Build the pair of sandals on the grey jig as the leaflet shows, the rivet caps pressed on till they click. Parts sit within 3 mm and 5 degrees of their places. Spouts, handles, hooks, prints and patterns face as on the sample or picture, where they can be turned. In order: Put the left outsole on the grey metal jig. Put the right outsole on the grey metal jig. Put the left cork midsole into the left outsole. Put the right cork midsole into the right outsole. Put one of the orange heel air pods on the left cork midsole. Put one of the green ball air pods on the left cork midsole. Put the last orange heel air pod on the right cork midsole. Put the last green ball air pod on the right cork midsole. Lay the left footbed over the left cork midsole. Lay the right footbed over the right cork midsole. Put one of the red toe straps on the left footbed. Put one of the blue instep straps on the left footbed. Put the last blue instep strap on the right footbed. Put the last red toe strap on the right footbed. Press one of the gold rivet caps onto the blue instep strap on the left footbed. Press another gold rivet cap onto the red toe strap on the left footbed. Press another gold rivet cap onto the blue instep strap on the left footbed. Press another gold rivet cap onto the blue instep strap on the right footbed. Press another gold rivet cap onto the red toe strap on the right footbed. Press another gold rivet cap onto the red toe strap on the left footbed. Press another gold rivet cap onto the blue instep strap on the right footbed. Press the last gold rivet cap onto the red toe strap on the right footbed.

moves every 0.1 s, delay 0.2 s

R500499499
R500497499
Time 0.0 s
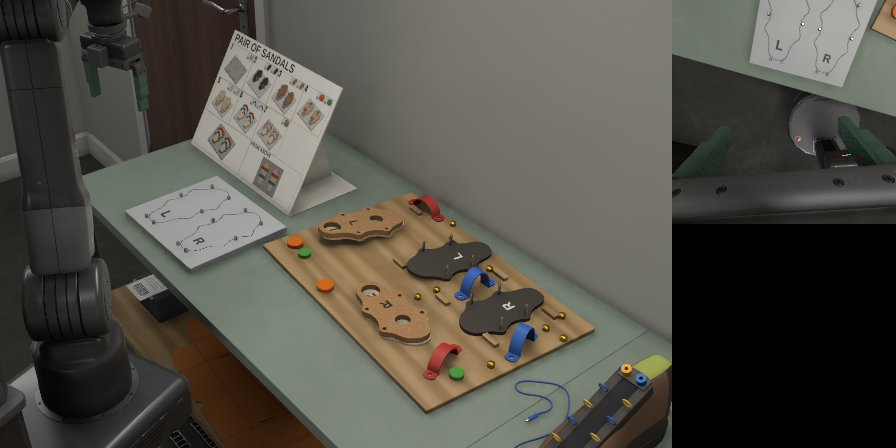C533 R402683640500600500585500448110e400603550

R501490499e500491500
R501481499e500482499
R501476499e500478499
R500476498e500479499
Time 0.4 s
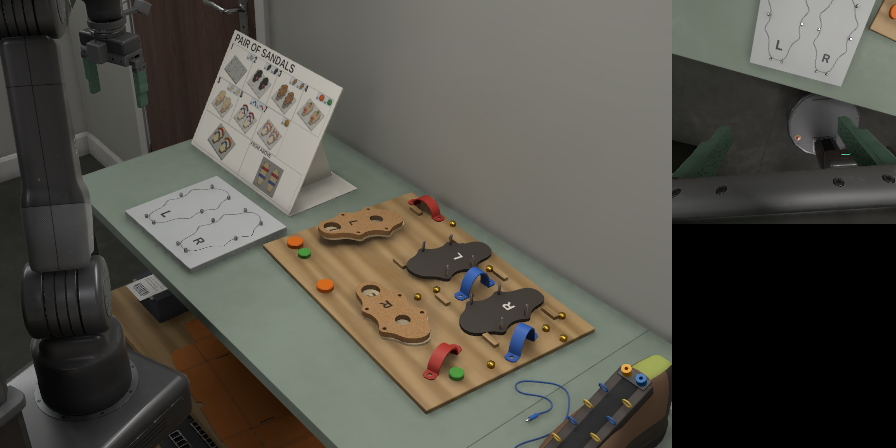C533 R402677640500600500585500448110e400599550

R500479499e500479500
R500487499e500482501
hold
hold
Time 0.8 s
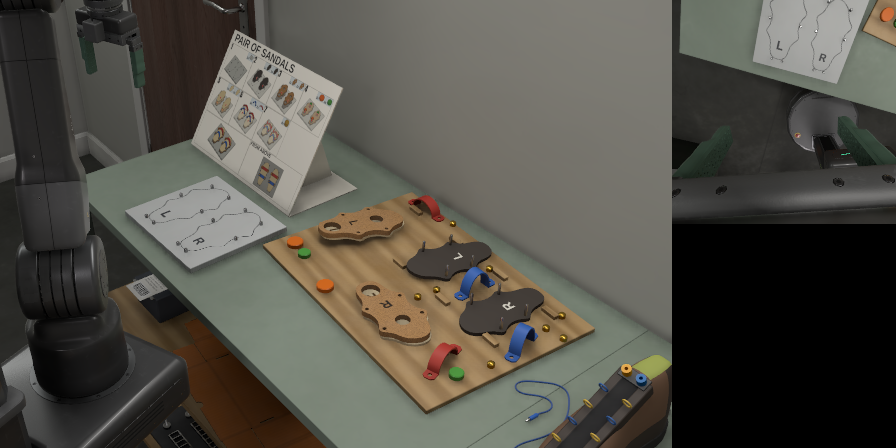C533 R402670640500600500585500448110e400590550

R501499499
hold
hold
B500499497
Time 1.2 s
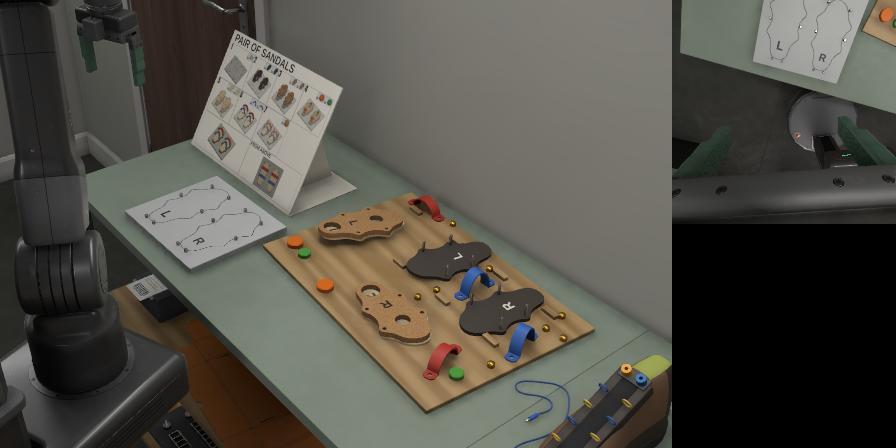C533 R402670640500600500585500448110e400590550

B500493487
B501484471
B501474455
B500468443
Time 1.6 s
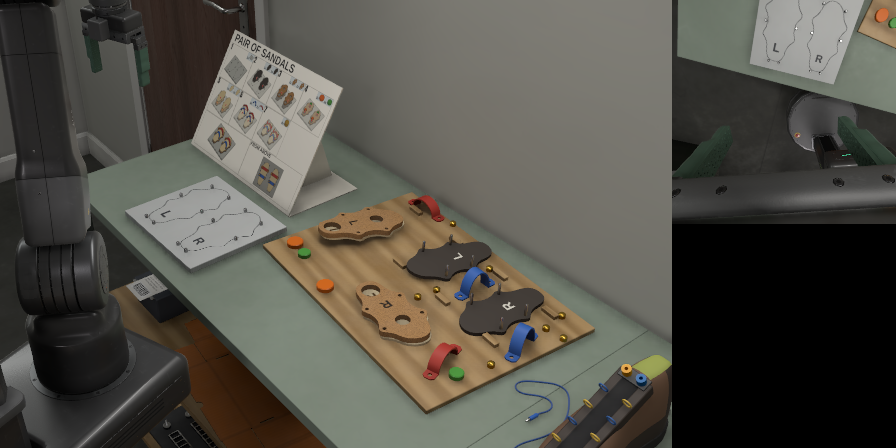C533 R414670637500600500582500443110e404590548

B500464436
B500464434
B500466437
B500471446
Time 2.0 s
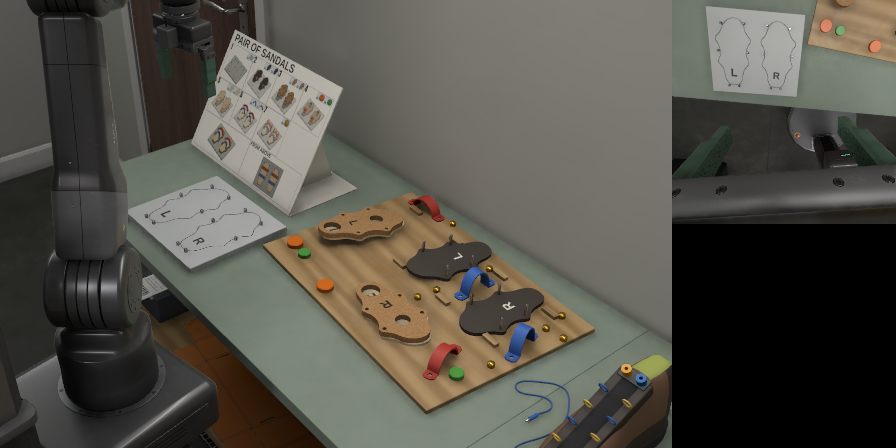C533 R452670623500600500570500428110e424590538

B501478459
B501486474
hold
hold
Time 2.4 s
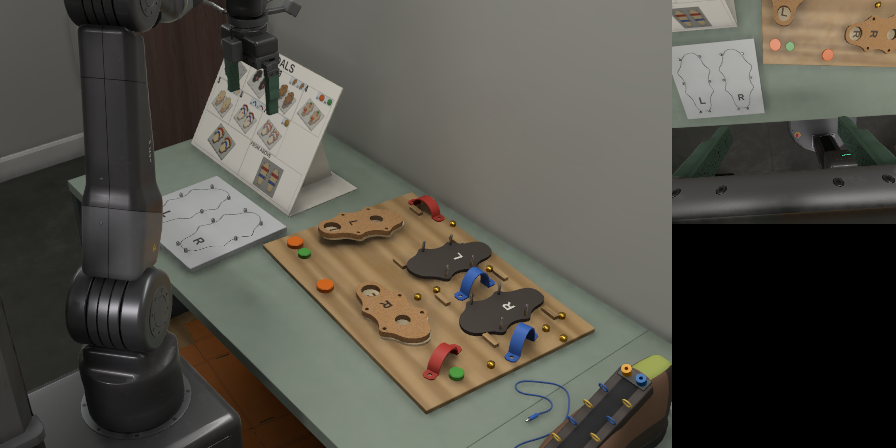C533 R472670611500600500561500421110e437590529

hold
hold
hold
R513504498500500500491
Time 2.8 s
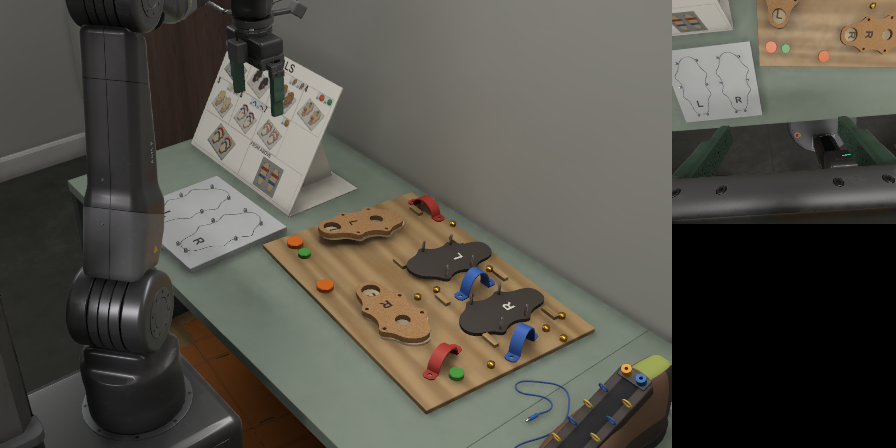C533 R471670612500600500561500421110e437590529

R528510497
R543517497500501500500
R553521497501502501500
R558523496501502501500
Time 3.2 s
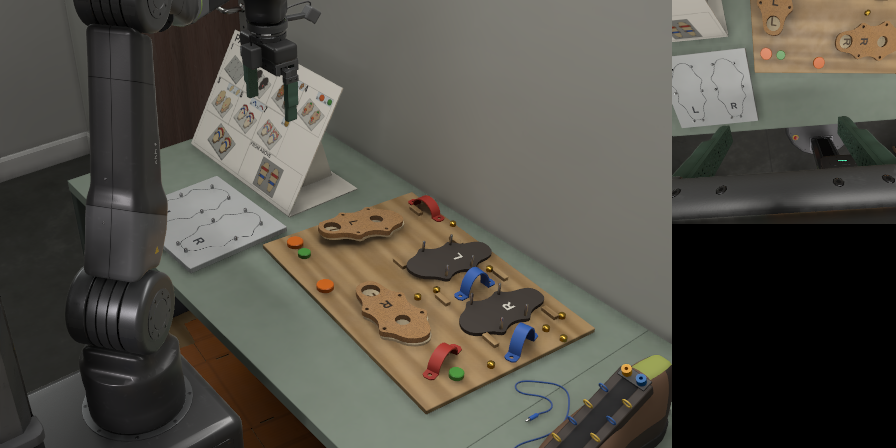C533 R482674611500600500561500421110e441591532

R559523495501503500500
R559522496501503500500
R558523496501503500500
R557525496501503501500
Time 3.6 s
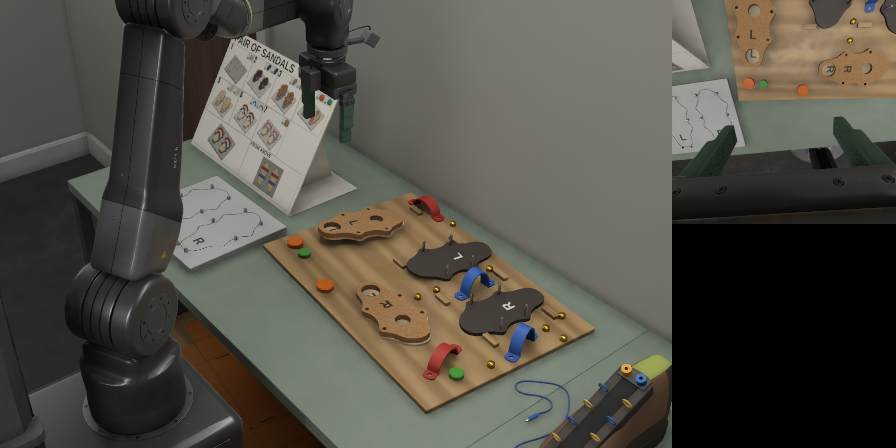C533 R508685610498600501558502418101e454597541

R555527496501503501500
R553532497501503500500
R549536497501504500500
R544542498501504500500
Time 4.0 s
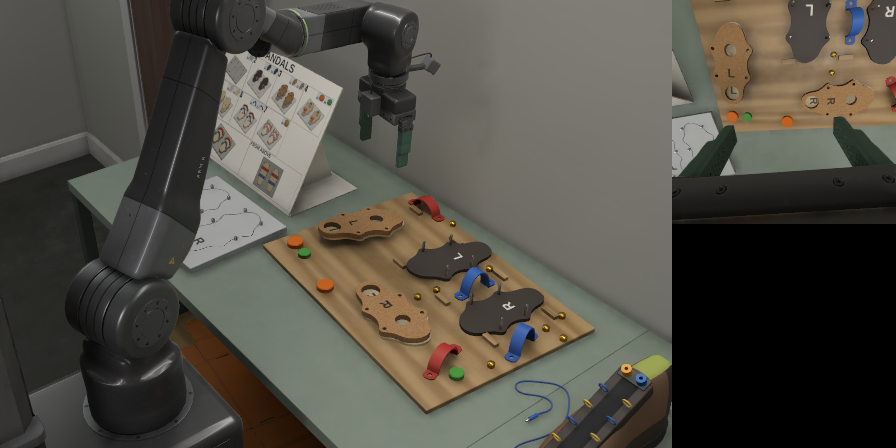C533 R532697609496600502554504416101e470607549

R539547499501503500500
R532552500501503501500
R524556500502503501500
R516558500
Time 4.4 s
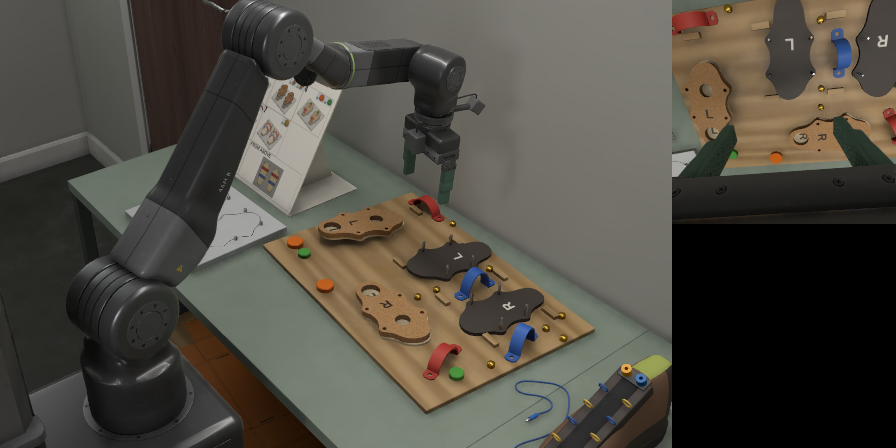C533 R551721609494600504549506413101e485621557

R509556501501501500500
R503545502500501500500
R499530501
R498513500
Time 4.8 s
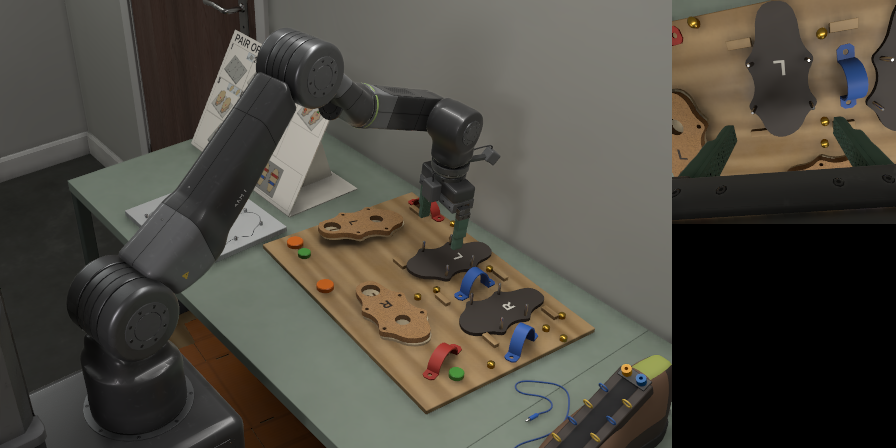C533 R555743610493600505547507412101e493634563

R499503499
hold
hold
hold
hold
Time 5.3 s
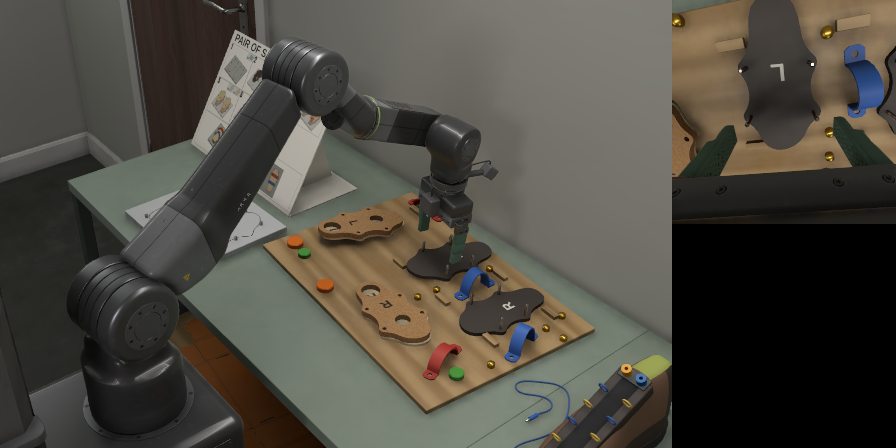C533 R555745610494600505547507412101e494635564

R498498499
hold
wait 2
R498509500
R497518501
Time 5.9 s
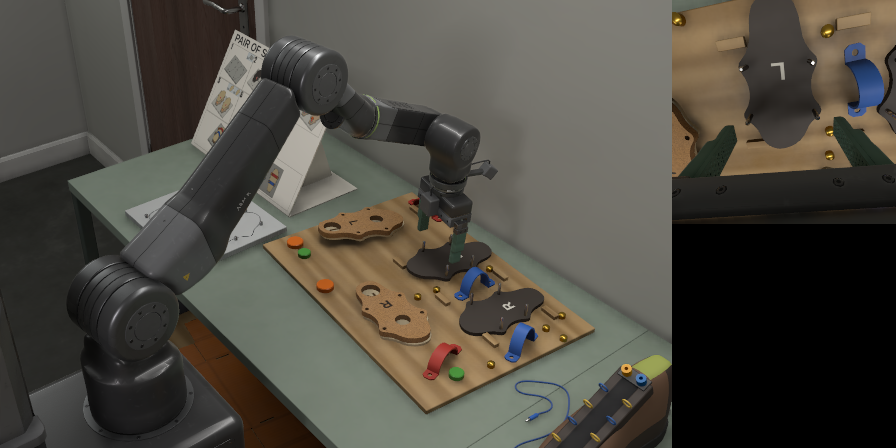C533 R554745610494600505547507412101e494635564

R497521501
R498517501
R498513500
R499508500500500499460
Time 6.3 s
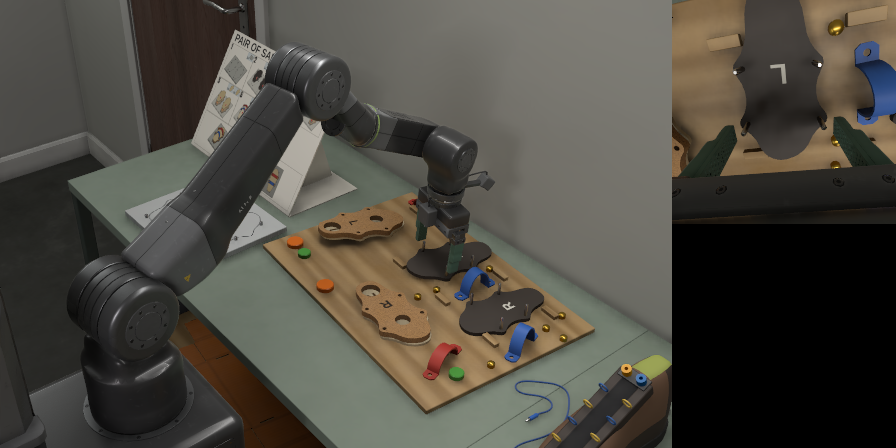C533 R553753610494600505547507412101e495639566

R499504500500500499460
R499501499500500500460
R499500499500500500460
R499500499500500500490
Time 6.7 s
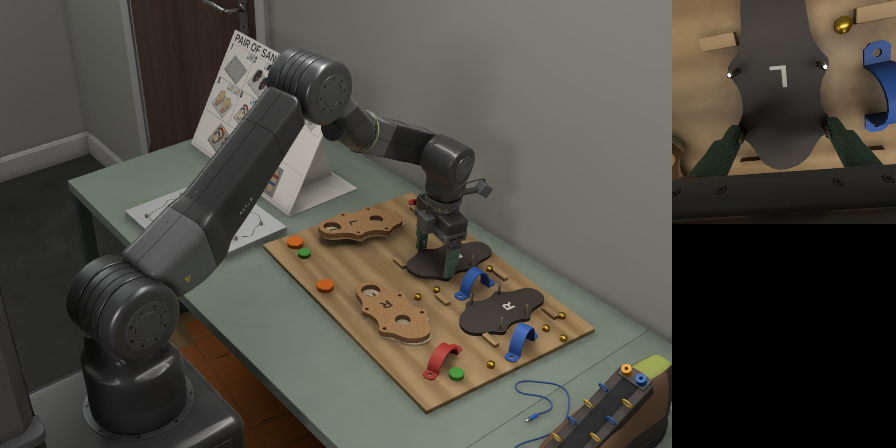C533 R553756611494600505547507412088e495641567

R499500499500500500490
R500500499500500500490
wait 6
R498488499
R493477500501499501500
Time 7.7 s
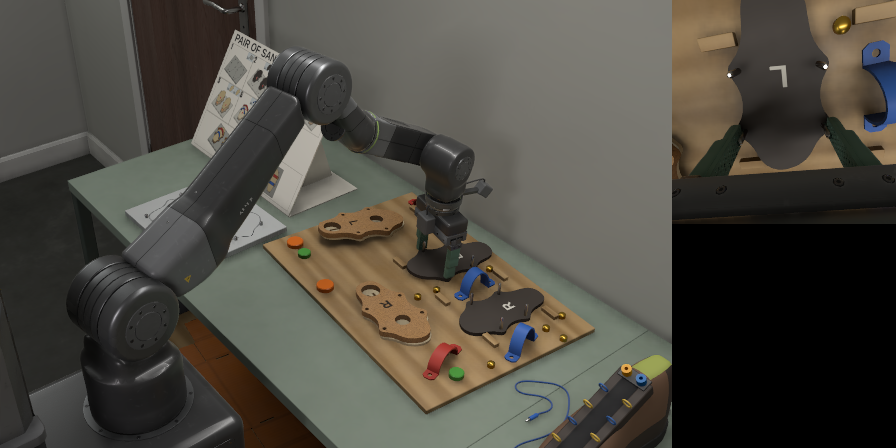C533 R553756610495600504547506412088e495641567

R476473503501493500500
R456476506500485499500
R442482509501474498500
R437490511502463498500
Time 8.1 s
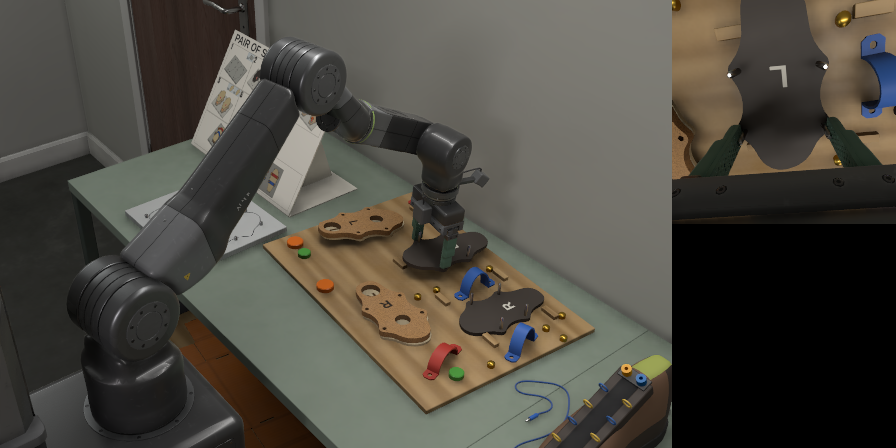C533 R546748611494600505554507416088e488631565

R436495514502454498500
R437496517501448497500
R438497520501447497500
R440498523502447498500
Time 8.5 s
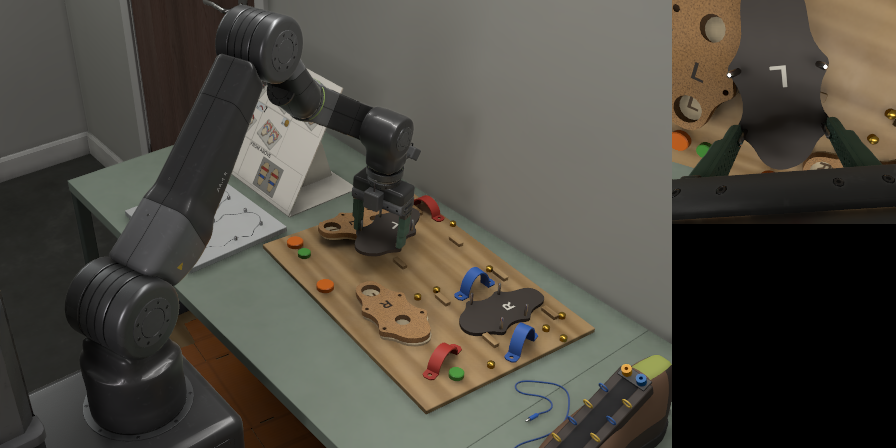C533 R519744617495600504592506461088e471621567

R441498526502447498500
R442497529501447498500
R444498531501446498500
R445499533501446498500
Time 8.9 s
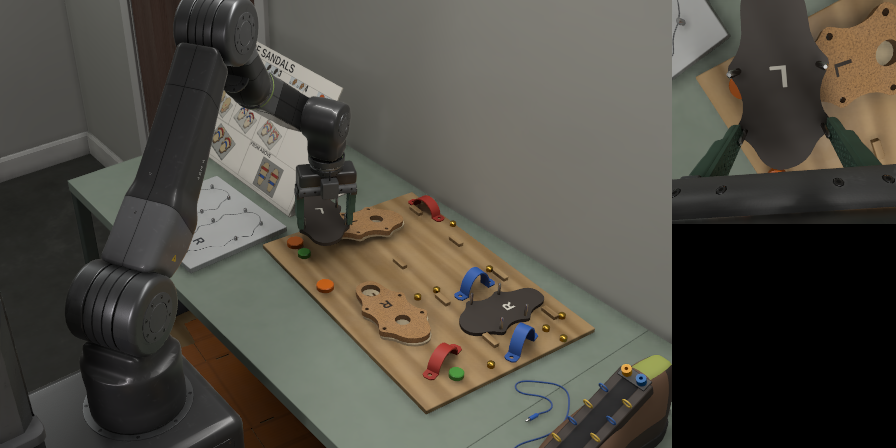C533 R489743630497600502587501549088e455619573

R446498535501447499500
R447498537501447499500
R448499538501447499500
R449499539500447499500
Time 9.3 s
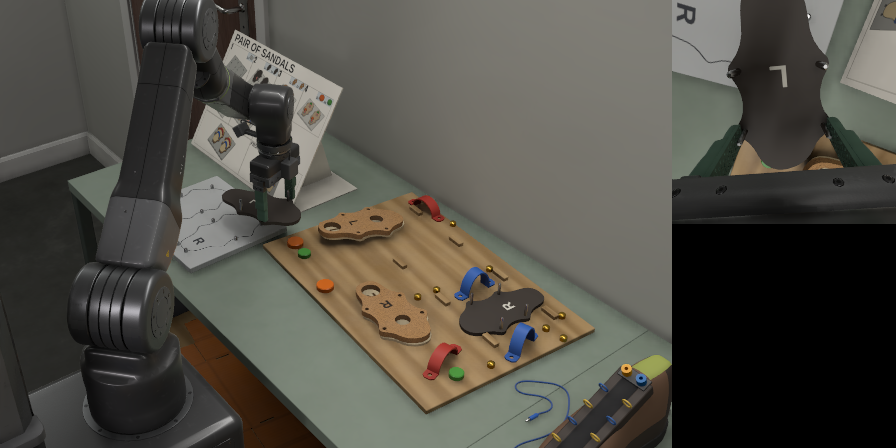C533 R466743646499600501523499597088e441623579

R450499540500451499500
R451500540500458500500
R453505538501470500500
R459511534501481500500
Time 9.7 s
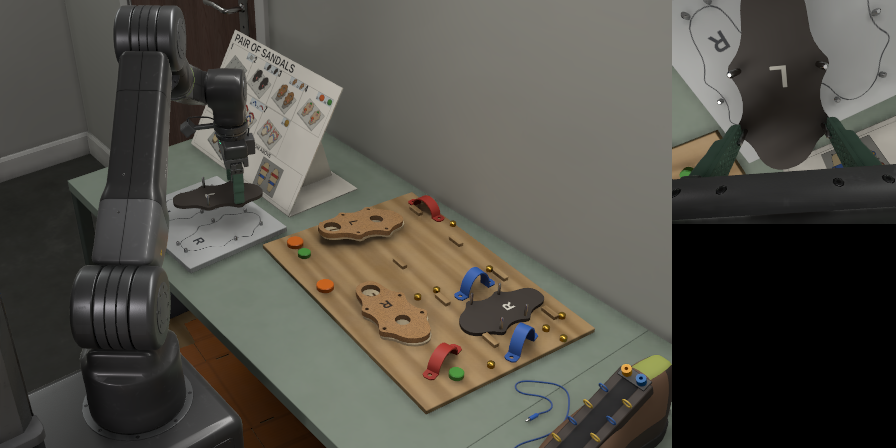C533 R443743663500600499452501588088e429633588

R474517521501491500500
R490519508
R499512501
R500503499500500500500
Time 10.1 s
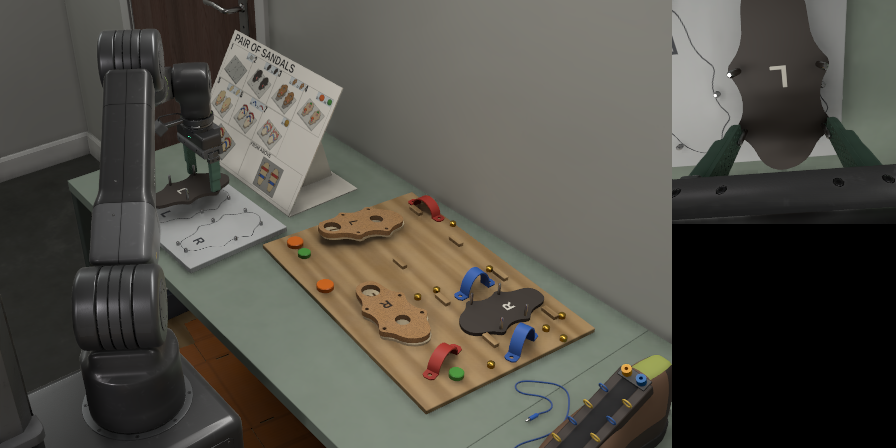C533 R431750674500600500437500578088e422644594

R500499498
hold
hold
hold
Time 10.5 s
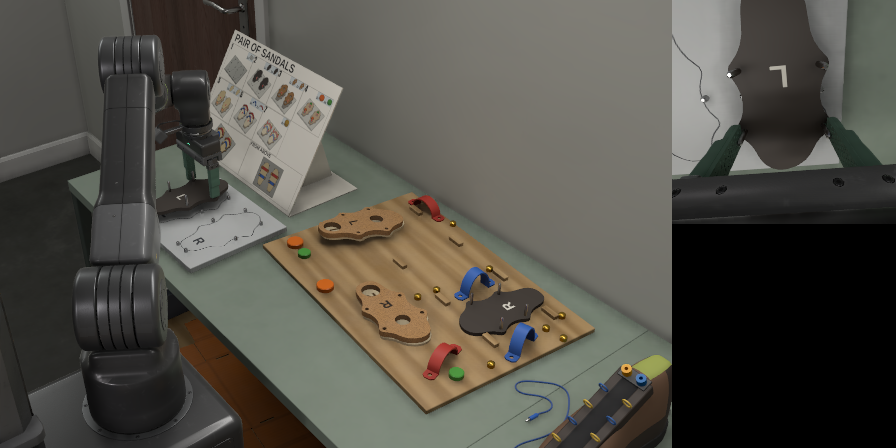C533 R431751674500600500437500578088e422645594

hold
hold
R501498498
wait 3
R499505499500500501500
R498510499
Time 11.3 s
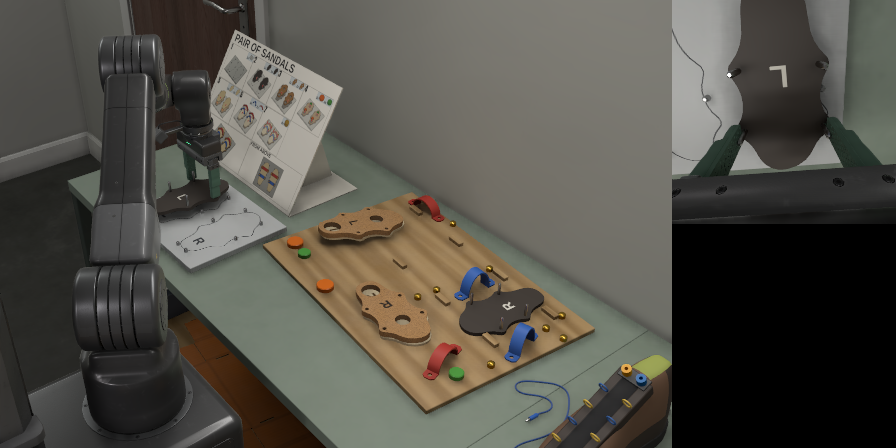C533 R432751674500600500437500578088e422645594

R499510499
R499506499
R500504499
R500502499500499500513
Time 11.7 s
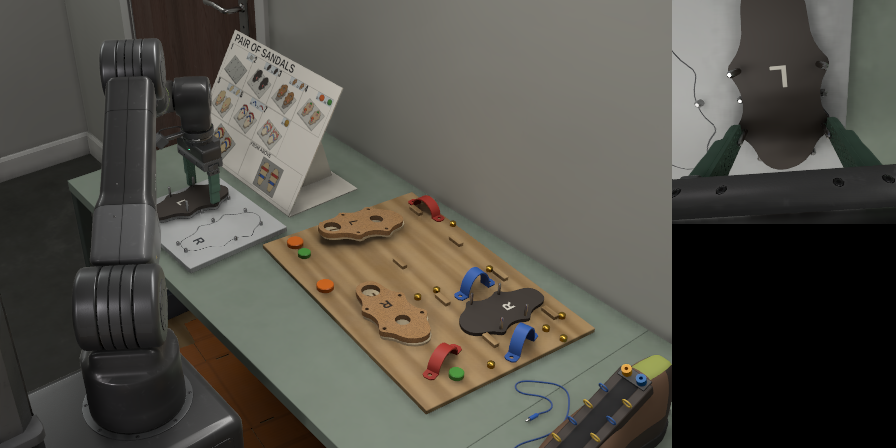C533 R431755674500600500437500578088e422647595

R500500499
hold
hold
hold
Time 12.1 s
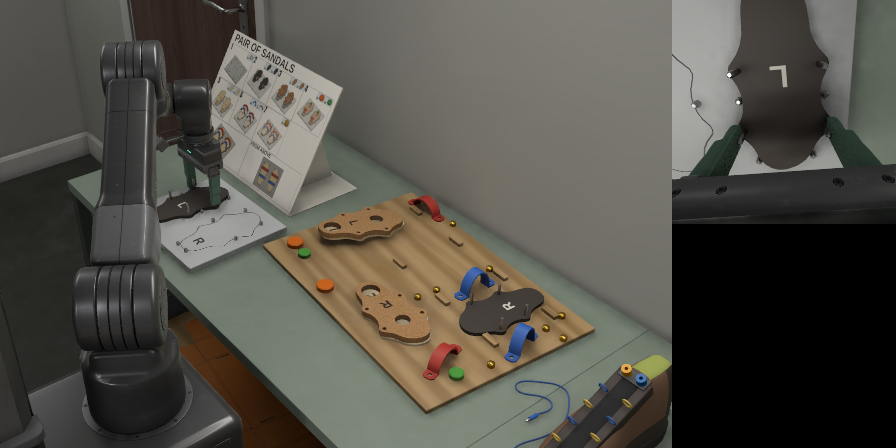C533 R431756674500600500437500577092e422648596

hold
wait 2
R500486499
R502472497501501500500
R511466490501502500500
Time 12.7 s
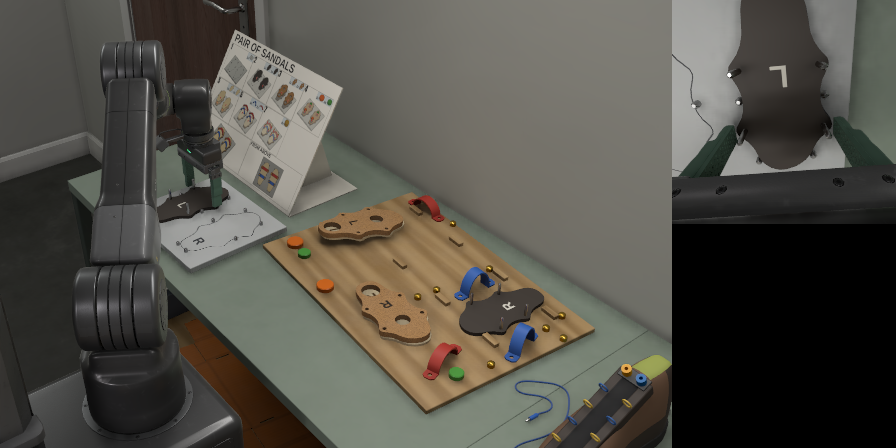C533 R431754674500600500437500577101e422647595

R523470482500504500500
R537479473499510500500
R546489465499517500500
R550495462500525500500
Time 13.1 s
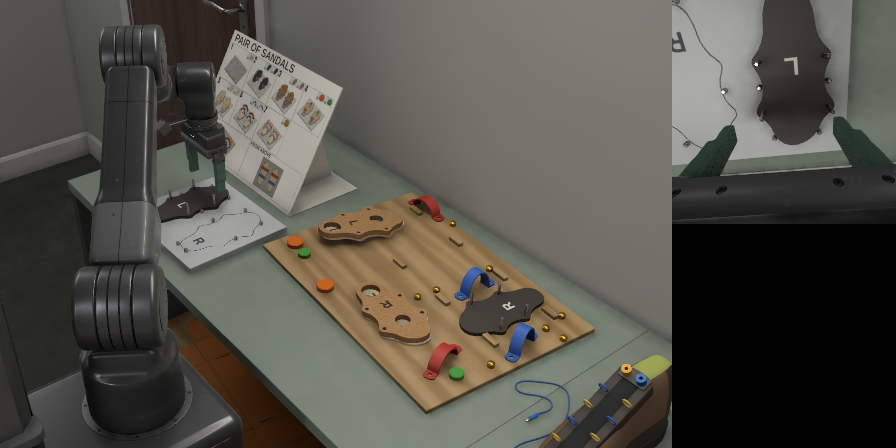C533 R438743669500600500441499581101e428635589

R551497462500532500500
R551499462500537500500
R551499461499540500500
R551498461499541500500
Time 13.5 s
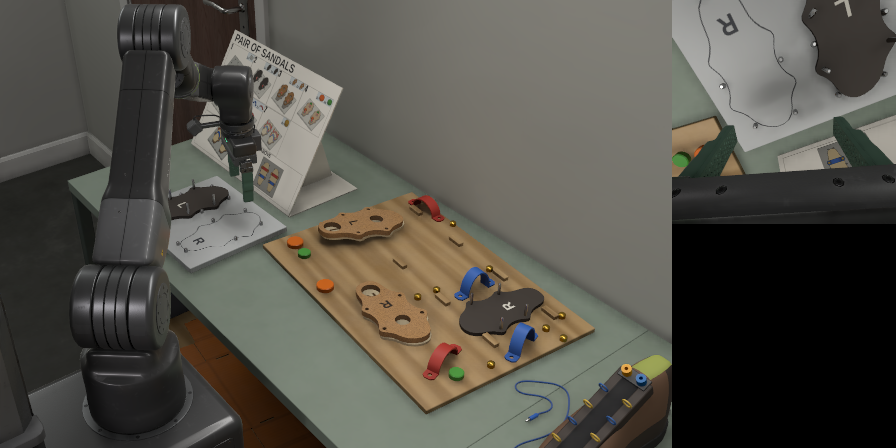C533 R463741651499600501486499599101e440625581

R551499462500541499500
R551499462500541499500
R551499461499541500500
R551498462499541500500
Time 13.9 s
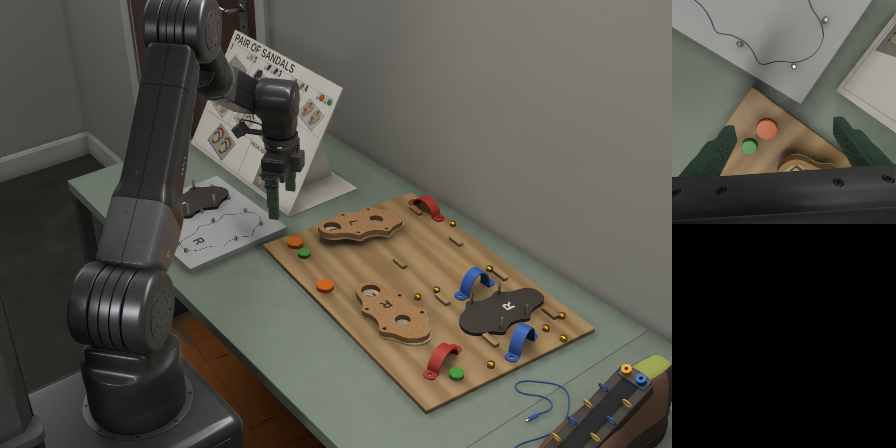C533 R486741634500600501547500588101e452620574

R550499462499541500500
R550499462500541499500
R551499461500541499500
R551498461500541500500
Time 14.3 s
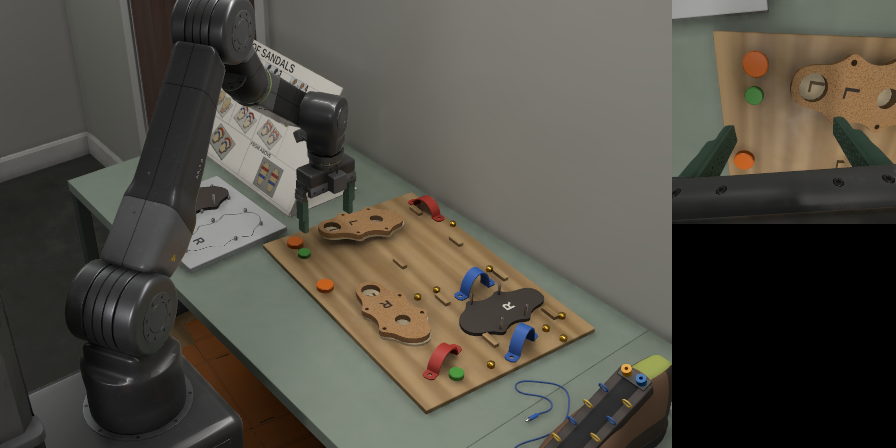C533 R508741618499600500590500544101e465618567

R551498462500541500500
R551499462499541500500
R551499462499541500500
R551499462500540499500
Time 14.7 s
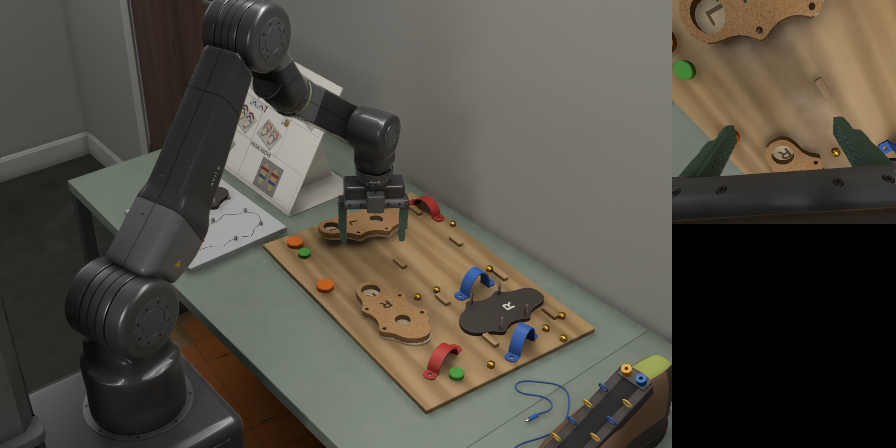C533 R528740604499600501600501491101e478618559

R550499462500539499500
R550499462500535500500
R550500463500530500500
R549503463499522500500
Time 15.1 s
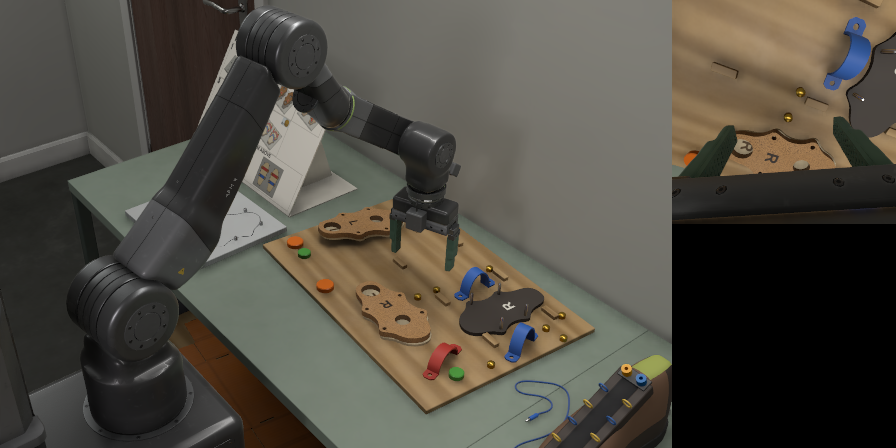C533 R551740587500600500577501436101e491622551

R545507466499514499500
R531513476500507499500
R516516488
R505510496
